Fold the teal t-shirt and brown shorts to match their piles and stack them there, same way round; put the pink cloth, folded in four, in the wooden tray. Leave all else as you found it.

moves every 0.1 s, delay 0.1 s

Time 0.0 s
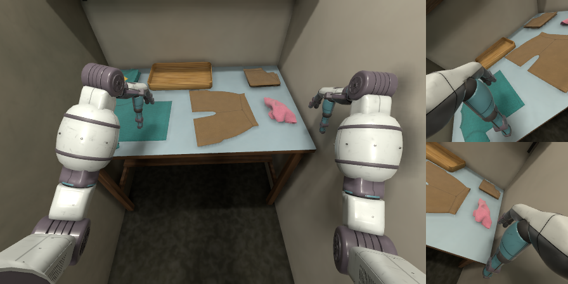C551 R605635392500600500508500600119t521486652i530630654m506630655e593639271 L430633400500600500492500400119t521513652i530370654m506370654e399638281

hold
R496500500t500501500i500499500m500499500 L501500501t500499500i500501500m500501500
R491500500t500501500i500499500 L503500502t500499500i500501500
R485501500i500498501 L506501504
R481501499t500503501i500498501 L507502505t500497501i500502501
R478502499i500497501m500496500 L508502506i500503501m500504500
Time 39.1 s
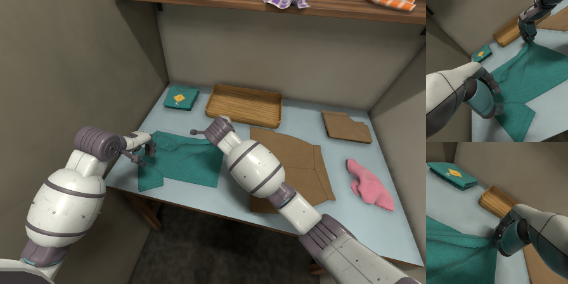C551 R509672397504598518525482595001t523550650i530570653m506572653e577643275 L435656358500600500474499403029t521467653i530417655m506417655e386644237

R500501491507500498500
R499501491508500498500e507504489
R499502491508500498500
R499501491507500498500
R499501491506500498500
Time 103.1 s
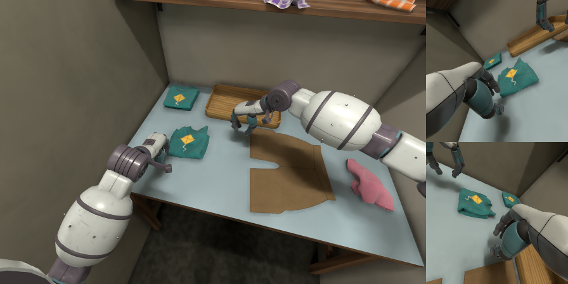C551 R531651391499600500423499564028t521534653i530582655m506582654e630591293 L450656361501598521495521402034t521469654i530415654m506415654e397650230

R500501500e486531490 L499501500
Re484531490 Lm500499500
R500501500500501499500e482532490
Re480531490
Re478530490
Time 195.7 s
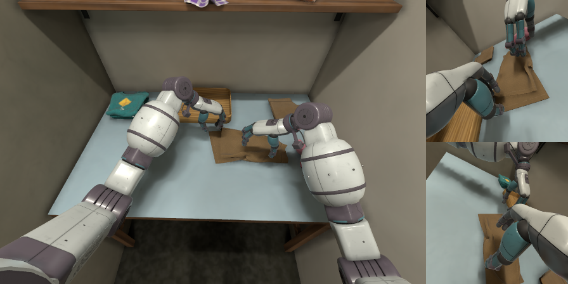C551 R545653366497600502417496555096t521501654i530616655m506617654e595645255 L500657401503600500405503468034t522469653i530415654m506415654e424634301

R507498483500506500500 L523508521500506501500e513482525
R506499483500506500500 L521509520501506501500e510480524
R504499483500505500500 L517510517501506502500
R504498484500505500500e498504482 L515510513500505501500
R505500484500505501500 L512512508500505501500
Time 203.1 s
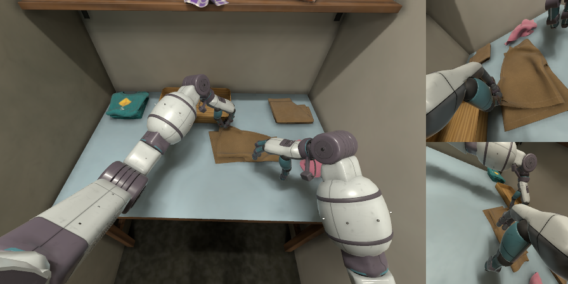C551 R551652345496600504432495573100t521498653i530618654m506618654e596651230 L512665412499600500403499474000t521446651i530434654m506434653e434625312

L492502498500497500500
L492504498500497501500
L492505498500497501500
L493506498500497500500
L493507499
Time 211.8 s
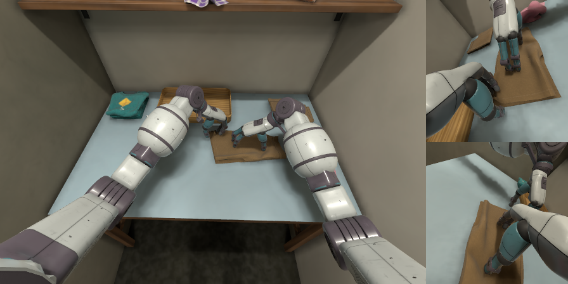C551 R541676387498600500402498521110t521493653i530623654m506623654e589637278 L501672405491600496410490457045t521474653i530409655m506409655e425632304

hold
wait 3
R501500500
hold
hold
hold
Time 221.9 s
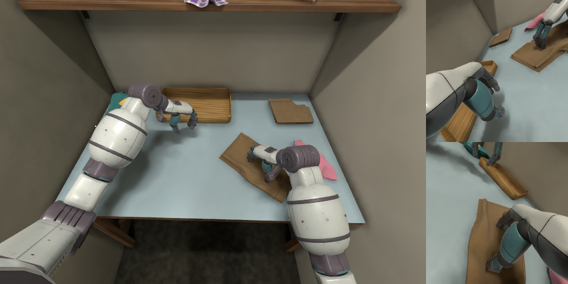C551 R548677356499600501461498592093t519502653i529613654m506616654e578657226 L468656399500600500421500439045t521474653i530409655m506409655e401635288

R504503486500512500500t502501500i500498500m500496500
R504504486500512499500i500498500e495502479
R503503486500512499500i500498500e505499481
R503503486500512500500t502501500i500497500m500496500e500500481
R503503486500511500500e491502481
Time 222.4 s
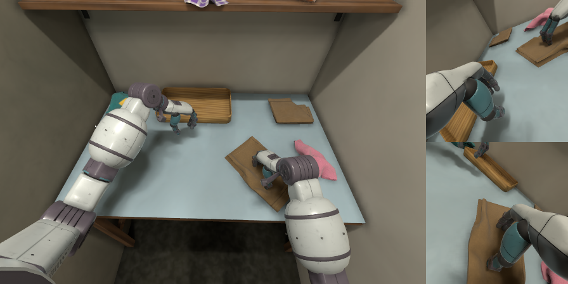C551 R549677349500600501481499598088t520504653i529611654m506613654e575657217 L468656399500600500421500439045t521474653i530409655m506409655e401635288

R503503487500511500500m500496500e497500482
R503503488500511500500t501500501i500497501e505498484
R503503488500511500500t501501501m500496501e500499484
R503504487500510500500m500497500e492501484
R503504488500510500500e497500485
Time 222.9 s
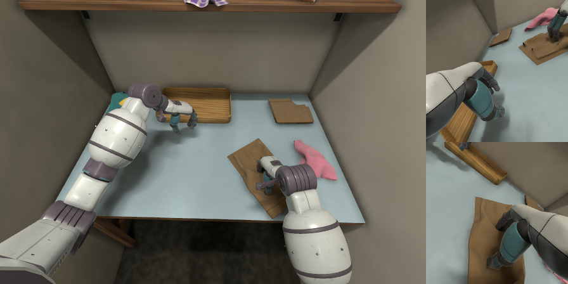C551 R551677343500600501500499600080t520508653i529608655m506610655e574657210 L468656399500600500421500439045t521474653i530409655m506409655e401635288

R503504488500510499500e502499486 L500500500
R503504489501509499500e501498486
R502504489501509500500e495500486
R502504489500509500500e490500487
R502504490500508499500e493500488
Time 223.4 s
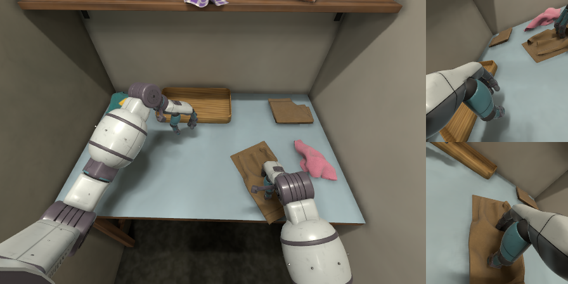C551 R552677337500600501517499599077t520510654i529607655m506609654e572657204 L468656398500600500421500439045t521474653i530409655m506409655e401635288

R502504491501507499500e499498489
R503504491500507500500e504498490
R503504492500507500500e504498492
R502504493501506499500e499499491
R501504493501505499500e496500491
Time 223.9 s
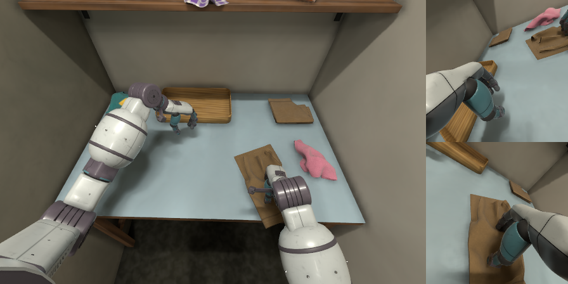C551 R553677333500600501528499596077t520510654i530607655m506609654e573657201 L468656398500600500421500439045t521474653i530409655m506409655e401635288

R501504493500505500500e499499493
R501504495500504500500e505498494
R501504497e505498495
Re502499496
hold
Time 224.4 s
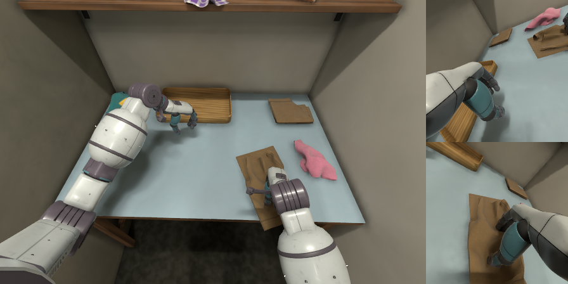C551 R553677332500600501533499594077t521510654i530607655m506609654e574656200 L468656398500600500421500439045t521474653i530409655m506409655e401635288

hold
hold
R501503501501499499500
R501503502501497499500
R500503503501496500500t501495500i500503500m500502501
R500503502500496500500
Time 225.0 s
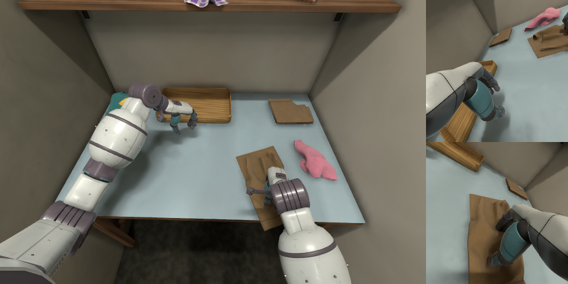C551 R553677332501600501531499595079t521509654i530607655m506608654e575656200 L468656399500600500421500439045t521474653i530409655m506409655e401635288

R500503502500497500500t500494499i500506499m500505500
R499503502501497500500t500495499
R498503502501496500500t499493499i500506499m499507499
R498503501501496499500t500496500i500502500m499504500
R499503501500496499500t500492500i500503500m500506500
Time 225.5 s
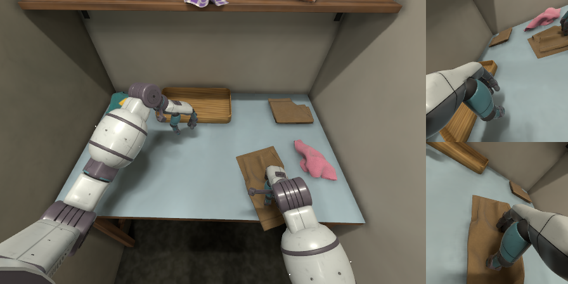C551 R553677334500600501524499597090t521503653i530614654m506614654e578655202 L468656399500600500421500439045t521474653i530409655m506409655e401635288

R499503501500496500500t500495500i500499500m500502500
R499503502501496500500t500492499i500502500m500505500
R499502502501496500500m500503500
R499502501500496500500t500492499i500504500m500505500
R499502501500496500500t500494500i500502501m500502501
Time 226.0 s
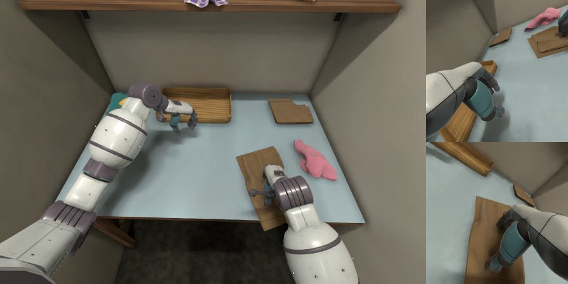C551 R552677334501600501518499598100t521498653i530616654m505619654e582655203 L468656399500600500421500439045t521474653i530409655m506409655e401635288

R499502502501496500500t500493500i500504501m501504501
R498502502501496500500t500496500i500502500
R498502502500496500500t500495500i500504500m501504500
R498502502500496500500t501495499i500504499m500505499
R499502502500496500500i500503500
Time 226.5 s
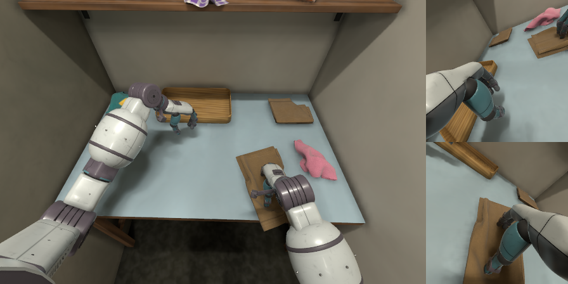C551 R551677336501600502511498599111t521491653i530622655m506623655e585654204 L468656399500600500421500439045t521474653i530409655m506409655e401635288

R499502501500496501500t501499500i501500500m500502500
Rt500508502i500495501m500496500
R500502500t500516504i500490502m500493501
Rt500520504i500489502m500492501
Rt500516503i500492501
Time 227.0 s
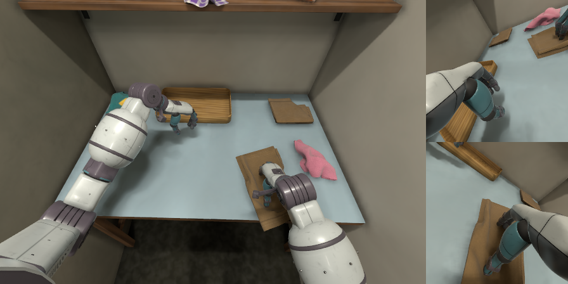C551 R550677336500600501507499600105t521495654i530618656m506622655e587654205 L468656399500600500421500439045t521474653i530409655m506409655e401635288

Rt500510501i500497500m500497500
Rt501505501
Rt501501500i500502500
Rt501499499i500503499m500500499
R501503500501500499500t501496499i500505499m500501500
R500502500504500499500t500496499m500502500
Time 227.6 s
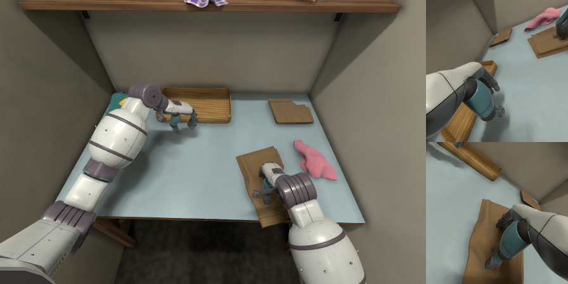C551 R550677336500600501507499600096t521500655i530614656m506619654e587654205 L468656399500600500421500439045t521474653i530409655m506409655e401635288

R500500499506500499500t500497499m500501500
R500500497506500500500t500498499
R501500498507500500500t501497499
R501499498507500500500t501493499i500505499m500503500
R500499498507500499500t501493499
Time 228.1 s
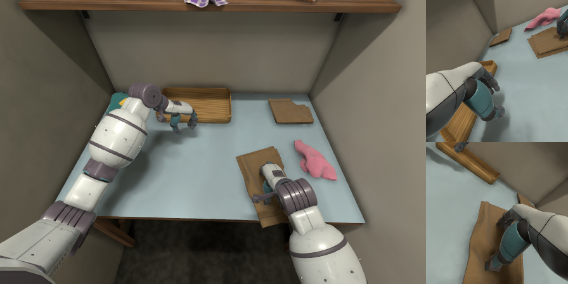C551 R550676336501600509507491599101t521498654i530618655m506620654e586653200 L468656399500600500421500439045t521474653i530409655m506409655e401635288

R500501497t501493499
R499502496502501500500t501495499
R498502495
R498502494501502500500
R497502493
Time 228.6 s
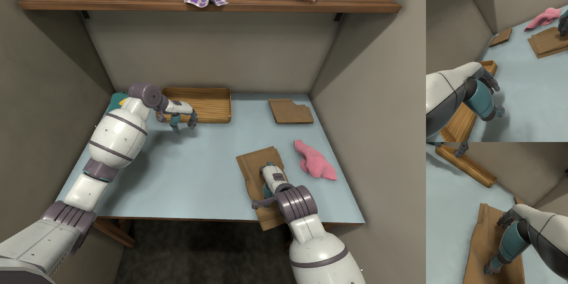C551 R550675334501599514508486599110t521492653i530623654m506623655e585652195 L468656399500600500421500439045t521474653i530409655m506409655e401635288

R497502492501502500500
R497503492
R498503493500502500500
R498503495t502498499
R498503497
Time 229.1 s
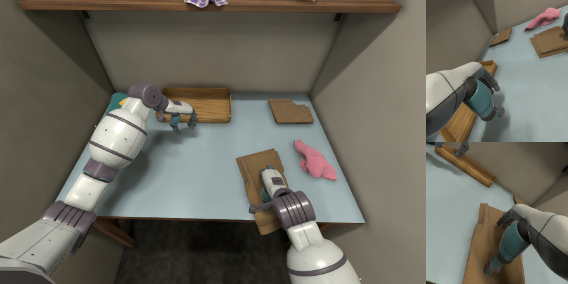C551 R548675331501599514511486598110t521492653i530623654m506623655e582653192 L468656399500600500421500439045t521474653i530409655m506409655e401635288

R499502498501501499500
R500502499
hold
Rt503498500
hold
hold
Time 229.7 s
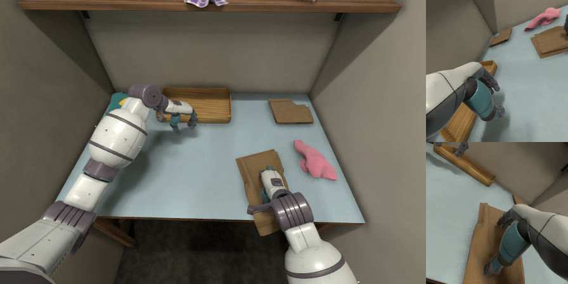C551 R548675330502599514511486598110t521492653i530623654m506623655e581653191 L468656399500600500421500439045t521474653i530409655m506409655e401635288

R499502498t503499500
R499502496
R498502494
R498502494t503498500
R498503494
R499503495t502498500
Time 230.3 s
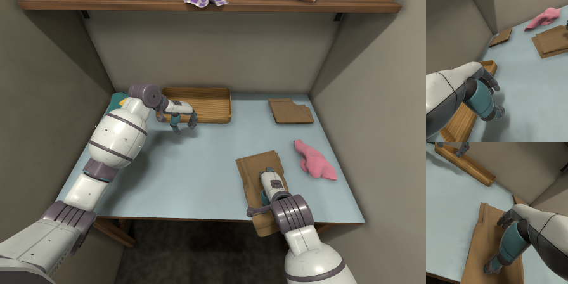C551 R547675328502599514511486598109t522493653i530623654m506623655e580652189 L468656399500600500421500439045t521474653i530409655m506409655e401635288

hold
hold
Rt501496500
hold
R500502499501500500500t500497499i500499500
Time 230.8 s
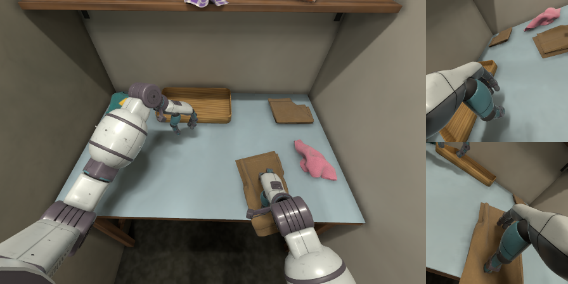C551 R547675327502599514511486598109t522494654i530623654m506623655e580652188 L468656399500600500421500439045t521474653i530409655m506409655e401635288

R500500498502499500500t499503500i500497501m500499500
R501496498503499500500t499498499i500498500
R501493497504499500500t500501500m500498500
R501491496504498499500t500505501i500496500m500498500e508495492
R501490495504498499500t500501500i500499500m500499500e510495491
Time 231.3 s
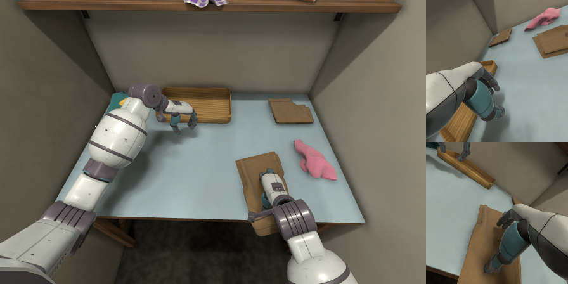C551 R547672326502598518509481598105t522495654i530620655m506621654e582651185 L468656399500600500421500439045t521474653i530409655m506409655e401635288

R501489495505498500500t500503500i500498500m500497500
R502492494505498500500t500504500i500496500
R502493493506498500500t500514502i500490501m500494500
R502495491507498500500t500499499i500500499m500498500
R502496488507498500500t500498499i500501500
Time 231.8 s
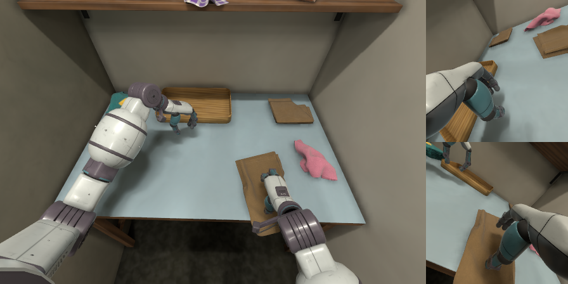C551 R548667323501596529506471596089t522505655i530612655m506616654e586646177 L468656398500600500421500439045t521474653i530409655m506409655e401635288

R503495487507497500500t500501499i500499500m500498500
R503495486508497500500t500499499i500501500m500499500
R504496484508498500500t500501500i500499500
R504497483508498500500i500502500
R504497482509497500500
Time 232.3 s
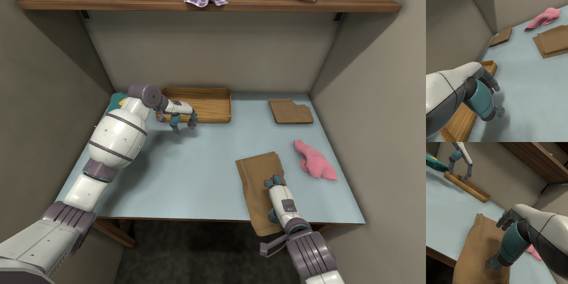C551 R550664315500591542501458591093t522501653i530614655m506615654e588638161 L468656398500600500421500439045t521474653i530409655m506409655e401635288

R505498482509497500500t500501500i500499500m500499500
R505499481509497500500t500503500i500498500
R504500481509497500500t500500499i500501500
R504501482509498500500t500501500i500499500m500499500
R504501482508498500500t500507500i500495500m500497500
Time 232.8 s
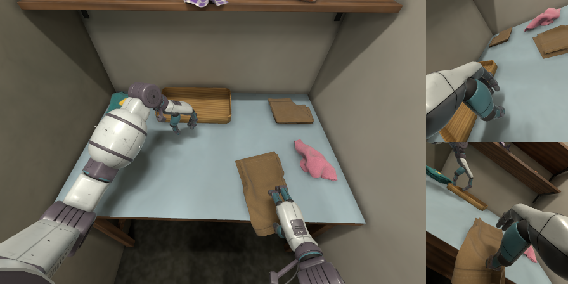C551 R552663306498583556497444583091t522503653i530614655m506614654e584627144 L468656398500600500421500439045t521474653i530409655m506409655e400635288

R504504481508498500500t499500500i500499500m500499500
R504507479508498501500t500499500
R504511479507498501500
R503512480507498501500t500498500
R502508488
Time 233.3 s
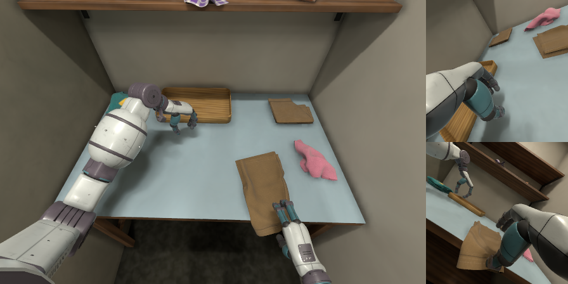C551 R554666296495574567494433574089t521503653i530613655m506613654e573618131 L468656398500600500421500439045t521474653i530409655m506409655e401635288

hold
hold
hold
R500502499501500500500
R500504498502500500500
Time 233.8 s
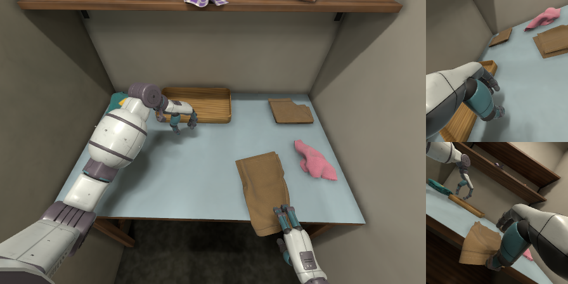C551 R554667295494573568494432573090t521503653i530613655m506613654e571617130 L468656398500600500421500439045t521474653i530409655m506409655e400635287

R501505497503500500500
R502506497503499500500
R502507498504499500500
R502508498505499501500
R501509498505499501500
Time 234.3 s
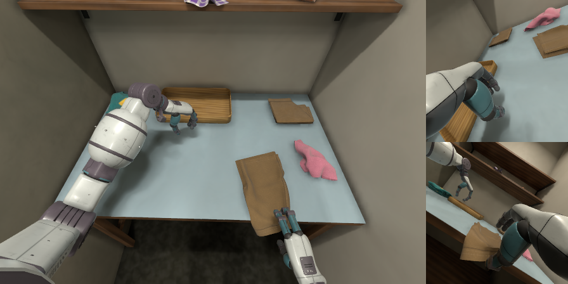C551 R555670293493568573494427568090t521503653i530613655m506613654e565618129 L468656398500600500421500439045t521474653i530409655m506409655e400635288

R501509498505500501500
R501510499506500500500
R500511499506499500500
R500511500506499501500
R500512501506500501500e481510508
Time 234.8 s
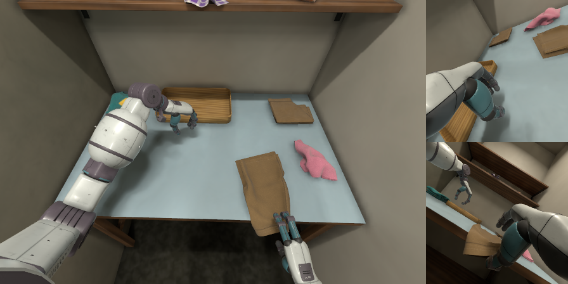C551 R555675293492560580494420559090t521503653i530613655m506613654e557621131 L468656398500600500421500439045t521474653i530409655m506409655e401635288

R500513502506500501500
R500512503506500501500
R500509504505500501500
R499508505504500500500
R499505508
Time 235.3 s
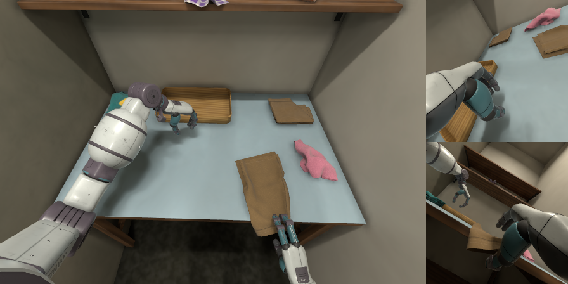C551 R555680294491551585495414551090t521503653i530613655m506613654e551626135 L468656398500600500421500439045t521474653i530409655m506409655e401635287

R498503511
R498502512
R499501511t500501500m500499500
R499500509t500503500
R499498508t500506500i500497500m500498500
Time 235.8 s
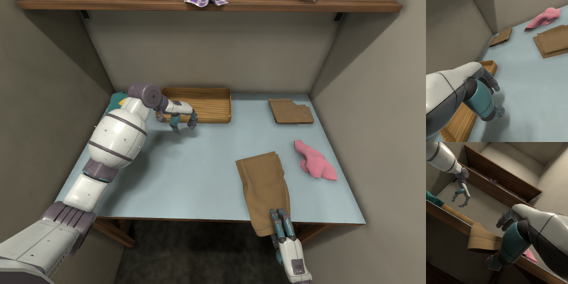C551 R554681301491550586495414550089t521504653i530613655m506613654e551631140 L468656398500600500421500439045t521474653i530409655m506409655e401635287

R499497507t500501500i500501500m500499500
R500498505t500498500i500500499m500501500
R500499503i500501500m500501500
hold
hold
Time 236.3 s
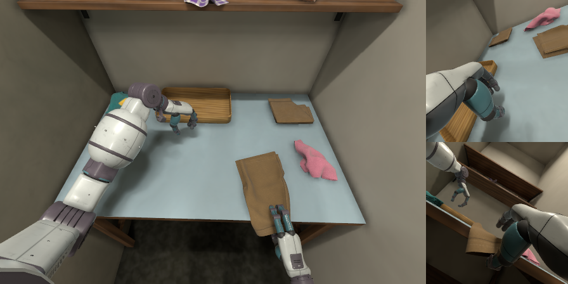C551 R554680303491550586495414550088t521504653i530613655m506613654e552632142 L468656398500600500421500439045t521474653i530409655m506409655e401635287

hold
R500502502
R500503504t500501500m500499500
R500502505
R500500505t500507500i500497500m500498500
Rt500502500i500498500m500497500
